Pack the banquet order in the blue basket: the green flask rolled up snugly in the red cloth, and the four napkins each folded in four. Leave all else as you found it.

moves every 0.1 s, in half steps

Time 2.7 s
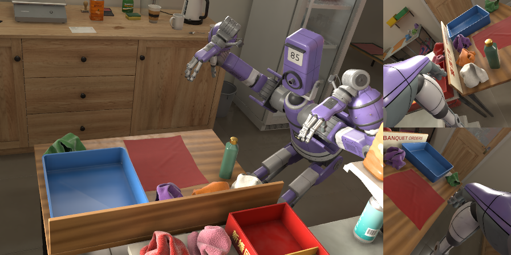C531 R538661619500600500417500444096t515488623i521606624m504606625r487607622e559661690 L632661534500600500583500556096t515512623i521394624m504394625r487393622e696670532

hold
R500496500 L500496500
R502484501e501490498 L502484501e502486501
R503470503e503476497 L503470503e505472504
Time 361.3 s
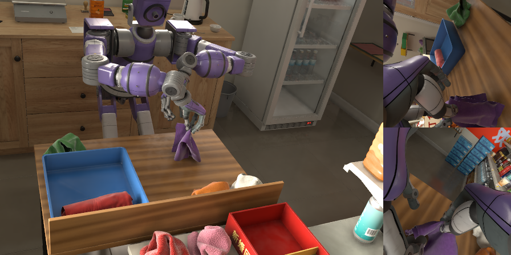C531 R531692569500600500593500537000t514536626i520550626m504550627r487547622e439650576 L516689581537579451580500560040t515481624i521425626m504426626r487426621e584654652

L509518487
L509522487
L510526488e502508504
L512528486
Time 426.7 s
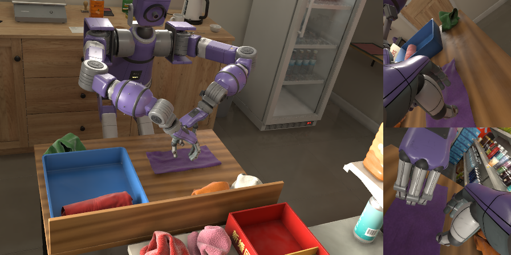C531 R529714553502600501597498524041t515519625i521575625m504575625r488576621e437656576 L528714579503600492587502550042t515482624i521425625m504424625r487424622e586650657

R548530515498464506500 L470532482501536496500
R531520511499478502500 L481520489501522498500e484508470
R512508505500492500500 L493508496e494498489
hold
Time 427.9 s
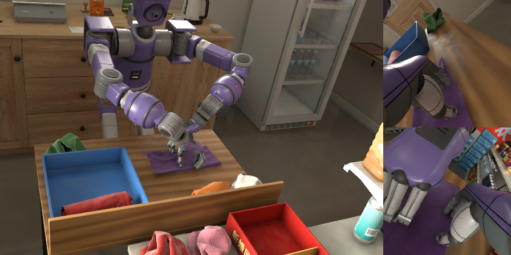C531 R534725555500600500593500537041t515519625i521575625m504575625r488576621e450664579 L525725577503600492593500538042t515482624i521425625m504424625r487424622e582657649

R500508500 L500508500
R500506500 L500504500
L500504500
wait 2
Rt500507500i500495500m500495500r500496500 L498502499t500495500i500505500m500504500r500506500
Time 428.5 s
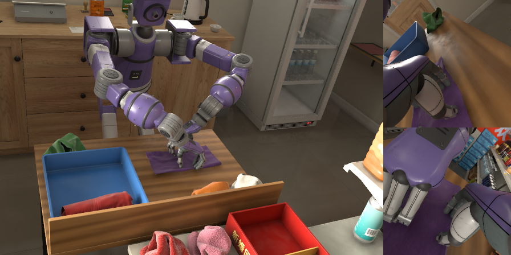C531 R534726555500600500593500537041t515518625i521575625m504575625r488576621e450664579 L525726577503600492593500538042t515482624i521425625m504424625r487424622e582657649

L494502498
Ri500495500r500496500 L493502496i500505500m500504500r500506500
Rt500505500i500495500m500495500r500496500 L493504496t500497500i500505500m500504500r500506500
Rt500505500i500495500r500496500 L493502496t500497500i500504500m500504500r500506500
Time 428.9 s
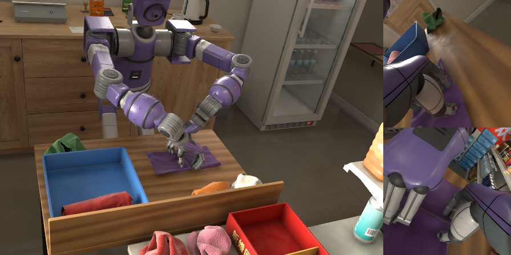C531 R534726555500600500593500537030t515524625i521569625m504569625r488571621e450664579 L523726577503600492593500538032t515477624i521431625m504429625r487431622e581657648

Rt500505500i500495500m500495500r500496500 L493502496i500504500m500504500r500506500
Rt500506500i500495500m500495500r500496500 L493502496t500497500i500504500m500504500r500506500
Rt500506499i500495500m500495500r500496500 L493502496t500497500i500503500m500504500r500506500
R500504503t500506499i500495500m500495500r500496500 L493502496t500496500i500503500m500504500r500506500
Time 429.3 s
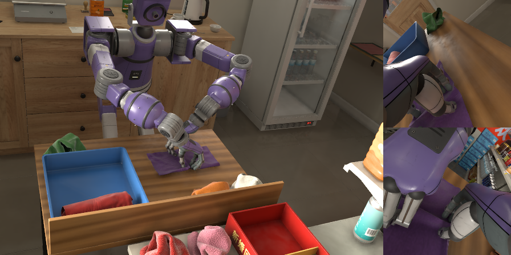C531 R534726555500600500593500537018t515529625i521563625m504563625r488565621e450664579 L522726576503600492593500538023t515474624i521438625m504435625r487439622e581657647

Rt500505500i500495500m500495500r500496500 L494502495t500496500i500503500m500504500r500506500
Rt500504500i500495500m500495500r500496500 L494502495t500496500i500502501m500504500r500506499
Rt500504500i500495500m500495500r500496500 L493502496t500496500i500502501m500504500r500506499
Rt500505500i500495500m500495500r500496500 Lt500496500i500502501m500504500r500506500
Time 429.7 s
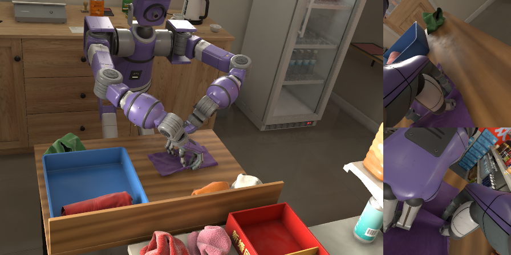C531 R534726556500600500593500537008t515534625i521557626m504557625r488560621e450664579 L520726575503600492593500538013t515469624i521443625m504440625r487447621e580657645

Rt500505500i500494500m500495500r500496500 L498502499t500496500i500503500m500504500r500505500
Rt500505500i500494500m500495500r500496500 Lt500495500i500503500m500504500r500504500
Rt500507500i500493499m500494500r500496500 Lt500495500i500504500m500504500r500503500
Rt500507499m500494499r500496500 Lt500495500m500505500
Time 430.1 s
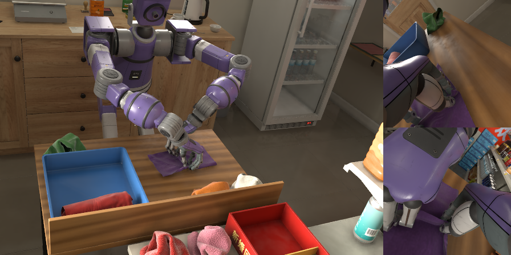C531 R534726556500600500593500537001t515536626i522551626m504552626r488555621e450664579 L520726575503600492593500538004t515465624i521447625m504445625r487452622e580657645

Rm500497499r500494500 Lt500495500i500504500m500505500
Rt501514495i499492497m501496497r500493500 Lt500494500i500505500m500505500
Rt502521492i498488495m501494496 Lt500493500i500505499m500505500
Rt502523491i498487494m501493496 Lt500493498i500504499m500502499
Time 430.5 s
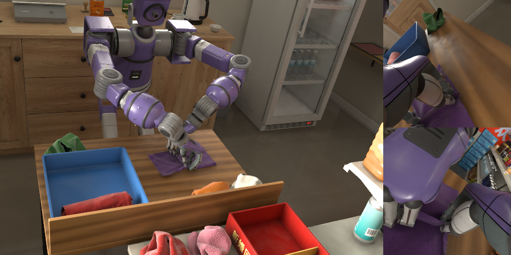C531 R534726556500600500593500537000t514537626i522551626m504552626r488549622e450664579 L520726575503600492593500538000t515464626i521448626m504449626r487453622e580657645

Ri498487495 Lt501485495i500508497m501505498
Rt503522492 Lt502478492i499512495m501507496
Lt502476492i498513495
hold
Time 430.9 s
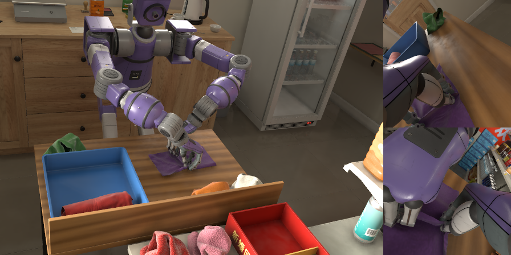C531 R534726556500600500593500537000t514538625i522550626m505551625r488547621e450664579 L520726575503600492593500538000t515462626i520448626m504449626r487453622e580657645

hold
Lt502477491
hold
R498500499 L502500501
R497492497 L503492503
R495482496m500494497 L506484502
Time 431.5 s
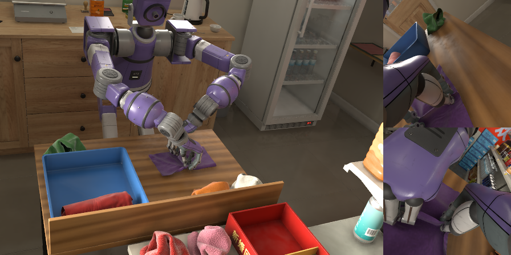C531 R533725555500600500593500537000t514538625i522550626m505551625r488547621e450664579 L520725575503600492593500537000t514462626i519448626m504449626r487453622e580657646

R494474498 L505476504
R496470499 L505472504i501514495e505478507
R497468500 L503468503
R498464499 L503464503
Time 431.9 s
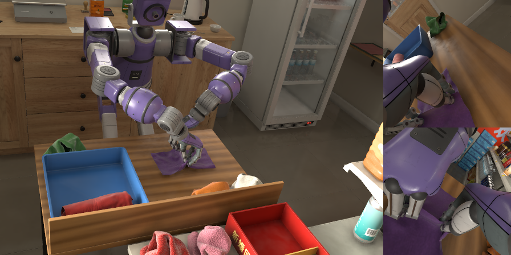C531 R533718555500600500593500537000t514538625i522550626m504551625r488547621e448661578 L521719576503600492593500538000t514462625i523449626m504448626r487453622e581653647

R497458497 L505456504
R497454497 L506452502m501509496
R495448496e498468496 L506448502
R497448497e496466499 L503448503
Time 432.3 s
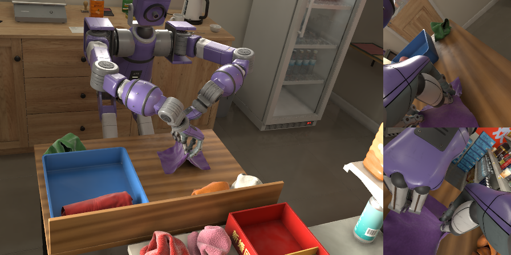C531 R532709555500600500593500537000t514538625i522550626m504551625r488547621e447656578 L523708576503600492593500538000t513460625i523450626m505448627r487453622e582650649

R498448499 L500448503
R500452500 L499452502
R501452498 L500452500e500474503
R501450498 L502452501
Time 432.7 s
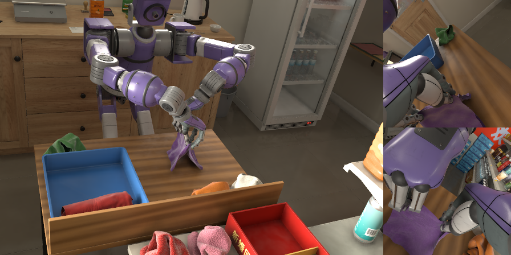C531 R532698555500600500593500537000t514538625i522550626m504551625r488547621e446650578 L523698576503600492593500538000t513460625i523450626m505448627r487452622e582645650

R500452500 L500452500
R500452500 L499454502
R500452497 L500452500
R501466498 L500466500
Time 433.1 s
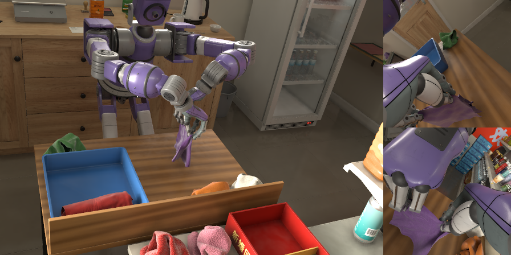C531 R532689555500600500593500537000t514538625i522550626m504551625r488547621e447645578 L523688576503600492593500538000t513460625i523450626m505448627r487452622e581641650

hold
hold
hold
hold
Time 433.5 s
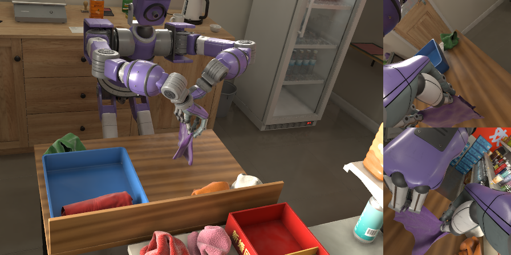C531 R532688555500600500593500537000t514538625i522550626m504551625r488547621e447644578 L522688576503600492593500537000t513460625i523450626m505448627r487452622e581640650

hold
hold
hold
hold
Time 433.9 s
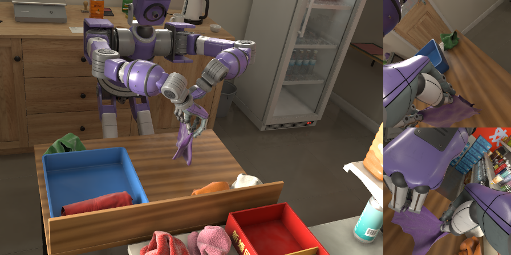C531 R532688555500600500593500537000t514538625i522550626m504551625r488547621e447644578 L522688576503600492593500537000t513460625i523450626m505448627r487452622e581640650

hold
hold
hold
hold
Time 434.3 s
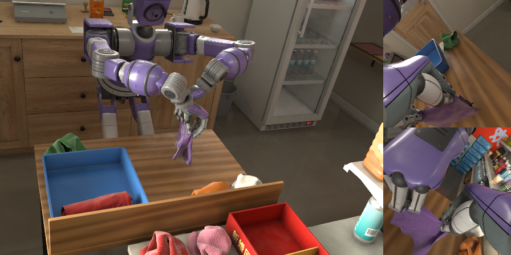C531 R532688555500600500593500537000t514538625i522550626m504551625r488547621e447644578 L522688576503600492593500537000t513460625i523450626m505448627r487452622e581640650

hold
hold
hold
hold
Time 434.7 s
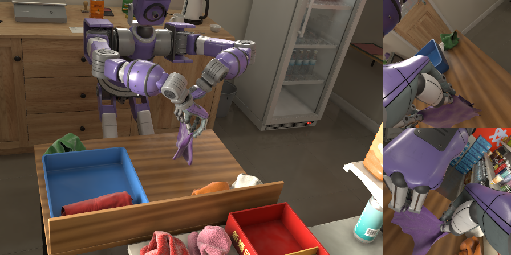C531 R532688555500600500593500537000t514538625i522550626m504551625r488547621e447644578 L522688576503600492593500537000t513460625i523450626m505448627r487452622e581640650

hold
hold
hold
hold
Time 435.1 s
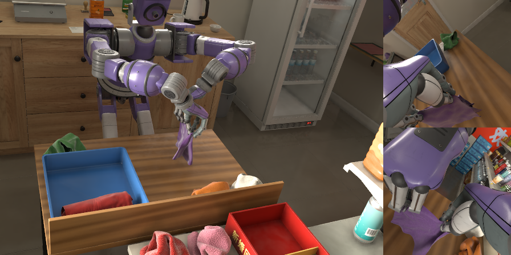C531 R532688555500600500593500537000t514538625i522550626m504551625r488547621e447644578 L522688576503600492593500537000t513460625i523450626m505448627r487452622e581640650

hold
hold
hold
hold
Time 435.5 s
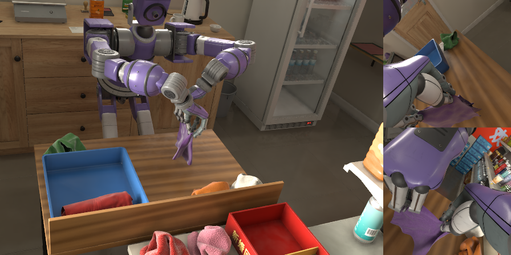C531 R532688555500600500593500537000t514538625i522550626m504551625r488547621e447644578 L522688576503600492593500537000t513460625i523450626m505448627r487452622e581640650

hold
B501498500
B502493500
B505486500
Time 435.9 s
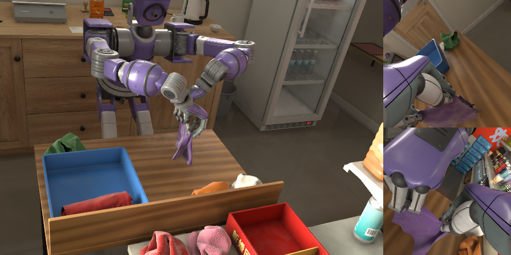C531 R531688554500600500593500537000t514538625i522550626m504551625r488547621e446644578 L521688575503600492593500537000t513460625i523450626m505448627r487452622e580640649

B507479501
B509474501
B511469501
B512466501
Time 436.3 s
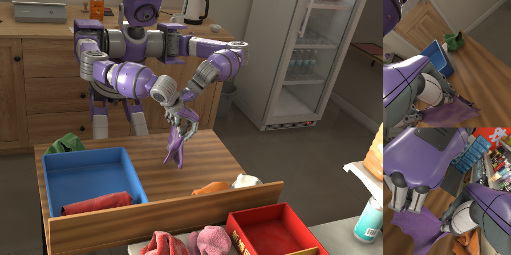C531 R522688546500600500593500537000t514538625i522550626m504551625r488547621e438644571 L513688568503600492593500538000t513460625i523450626m505448627r487452622e573640643

B513464501
B512464501
B512466501
B510470501
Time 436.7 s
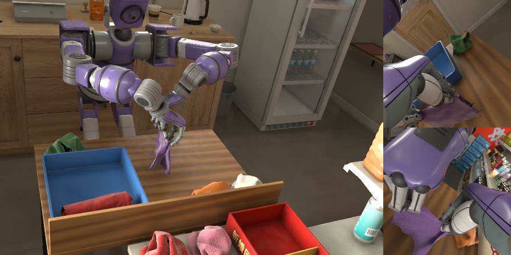C531 R511688536500600500593500538000t514538625i522550626m504551625r488547621e427644560 L501688557503600492593500538000t513460625i523450626m505448627r487452622e561640633

B509474500
B507479500
B505486500
B503493501
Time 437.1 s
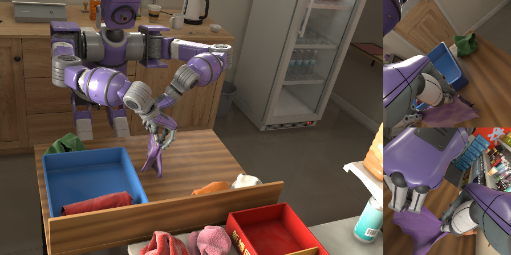C531 R504688530500600500593500538000t514538625i522550626m504551625r488547621e420644554 L495688552503600492592500538000t513460625i523450626m505448627r487452622e554640626

hold
hold
hold
hold
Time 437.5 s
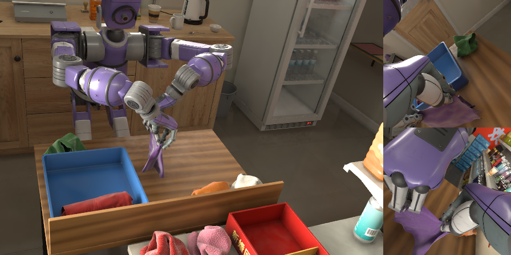C531 R505688531500600500593500538000t514538625i522550626m504551625r488547621e420644554 L495688552503600492592500538000t513460625i523450626m505448627r487452622e554640626

hold
hold
R500500500
L500500500
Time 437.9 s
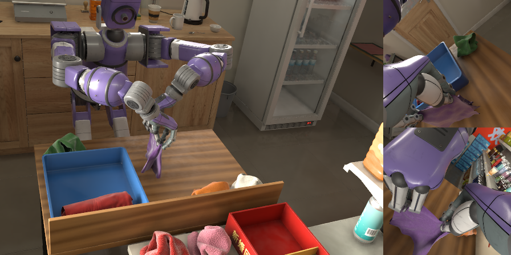C531 R505688531500600500593500538000t514538625i522550626m504551625r488547621e420644554 L495688552503600492592500538000t513460625i523450626m505448627r487452622e554640626

hold
hold
hold
hold
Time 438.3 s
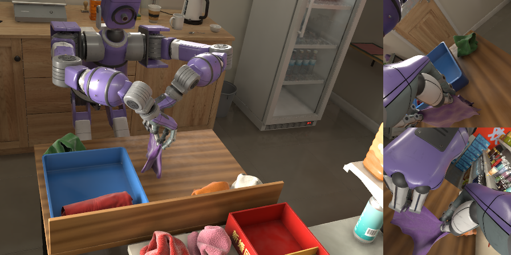C531 R505688530500600500593500538000t514538625i522550626m504551625r488547621e420644554 L495688552503600492592500538000t513460625i523450626m505448627r487452622e554640626

hold
hold
hold
hold
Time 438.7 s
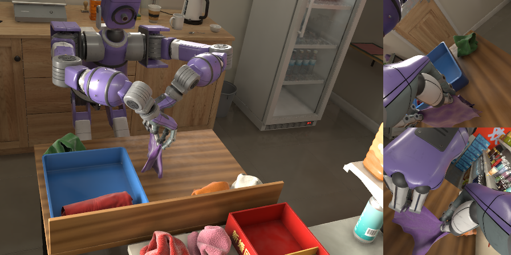C531 R505688530500600500593500538000t514538625i522550626m504551625r488547621e420644554 L495688552503600492592500538000t513460625i523450626m505448627r487452622e554640626

hold
hold
hold
hold
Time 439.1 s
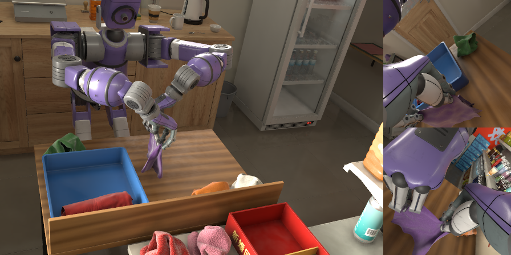C531 R505688530500600500593500538000t514538625i522550626m504551625r488547621e420644554 L495688552503600492592500538000t513460625i523450626m505448627r487452622e554640626

hold
hold
hold
hold
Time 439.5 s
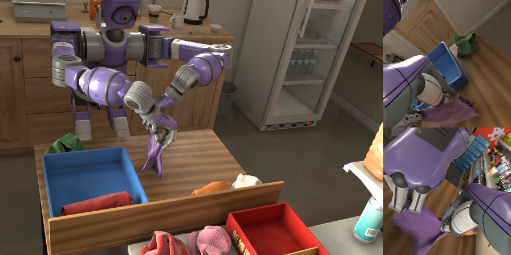C531 R505688530500600500593500538000t514538625i522550626m504551625r488547621e420644554 L495688552503600492592500538000t513460625i523450626m505448627r487452622e554640626

hold
hold
hold
R482502484 L482502484
R464506469 L464506469
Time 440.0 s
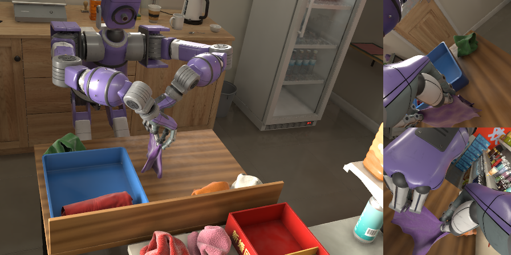C531 R504688530500600500592500538000t514538625i522550626m504551625r488547621e419644553 L495688551503600492592500538000t513460625i523450626m505448627r487452622e553640625

R452510458 L452510461
R453510459 L453510462
R456510465 L455510466e466496457
R457512468 L457510468
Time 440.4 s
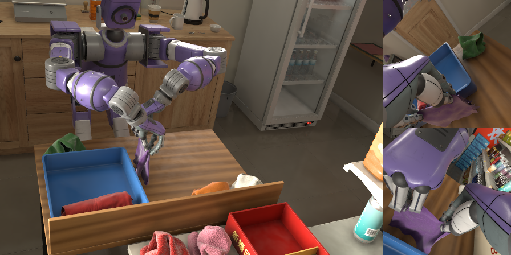C531 R494690522500600500593500538000t514538625i522550626m504551625r488547621e414647552 L485690543503600493592500538000t513460625i523450626m505448627r487452622e546641616

R457512468 L457512470
R455512469 L457514473
R456512475 L456514478498502499500
R456514480e470502495 L455514482
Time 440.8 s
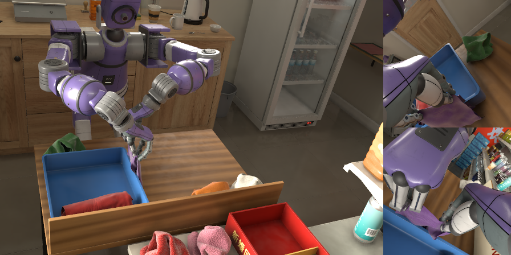C531 R485692516500600500593500538000t514538625i522550626m504551625r488547621e409649551 L476693538503600492593500538000t513460625i523450626m505448627r487452622e540641608

R458516482 L456514483e470500474
R458516482 L456516483e470502474
R459518483 L458516482e470502477
R461520484 L458520485e468504475
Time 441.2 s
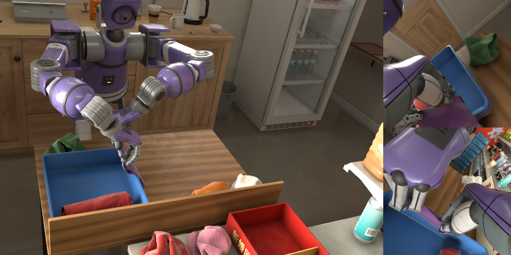C531 R477696512500600500593500538000t514538625i522550626m504551625r488547621e403650550 L467696534504600492593500537000t513460625i523450626m505448627r487452622e533642603

R462518486 L461520484
R462518486 L461520487
R463518484 L464520487
R466518484501500498500 L465518485
